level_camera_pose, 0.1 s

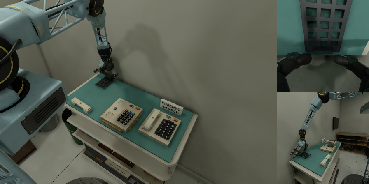R -219 841 1111, 2 98 18, -85 -8 52, 48, tips 0 -37 158, 30 124 157, 0 34 160, -30 125 157. Base. Camera 896, 2 68 74, 100 -3 0
R445710528502598518415492552048t500500500i500500500m500500500r500500500 B500500500

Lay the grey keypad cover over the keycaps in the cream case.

R445714528502598518414492551047t500500501i500499501r500501499
